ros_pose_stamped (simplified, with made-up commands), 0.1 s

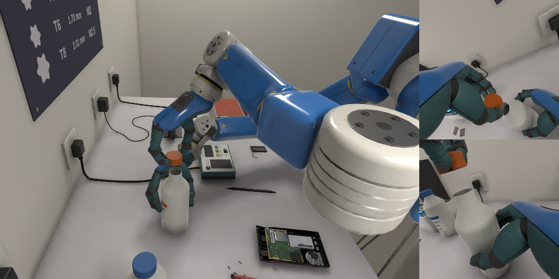R 592 -108 821, -14 84 -53, 98 18 1, 56, tips 16 9 125, 21 79 125, 4 80 125. L 594 -106 962, 0 1 -100, -88 -48 -1, 28, tips 15 -24 124, 21 -66 125, 4 -67 125. Camera 588 354 1286, -12 -84 -53, -99 10 8
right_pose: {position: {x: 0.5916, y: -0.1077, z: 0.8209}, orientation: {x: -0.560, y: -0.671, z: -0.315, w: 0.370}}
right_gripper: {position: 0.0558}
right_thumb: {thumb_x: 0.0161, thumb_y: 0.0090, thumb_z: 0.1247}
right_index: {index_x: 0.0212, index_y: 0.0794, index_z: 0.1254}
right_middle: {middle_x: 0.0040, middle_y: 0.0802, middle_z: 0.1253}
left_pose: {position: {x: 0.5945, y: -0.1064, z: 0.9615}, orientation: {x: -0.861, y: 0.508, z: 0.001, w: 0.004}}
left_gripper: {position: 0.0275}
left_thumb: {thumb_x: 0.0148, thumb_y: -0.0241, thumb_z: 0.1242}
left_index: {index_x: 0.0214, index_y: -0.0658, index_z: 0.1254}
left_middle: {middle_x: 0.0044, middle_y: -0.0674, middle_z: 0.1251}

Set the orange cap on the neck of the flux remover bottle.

right_pose: {position: {x: 0.5918, y: -0.1078, z: 0.8184}, orientation: {x: -0.561, y: -0.668, z: -0.312, w: 0.375}}
right_gripper: {position: 0.0412}
right_thumb: {thumb_x: 0.0176, thumb_y: 0.0438, thumb_z: 0.1177}
right_index: {index_x: 0.0203, index_y: 0.0574, index_z: 0.1213}
right_middle: {middle_x: 0.0042, middle_y: 0.0682, middle_z: 0.1231}
left_pose: {position: {x: 0.5949, y: -0.1067, z: 0.9600}, orientation: {x: -0.861, y: 0.508, z: 0.001, w: 0.004}}
left_gripper: {position: 0.0130}
left_thumb: {thumb_x: 0.0160, thumb_y: -0.0389, thumb_z: 0.1204}
left_index: {index_x: 0.0206, index_y: -0.0548, index_z: 0.1223}
left_middle: {middle_x: 0.0039, middle_y: -0.0634, middle_z: 0.1238}
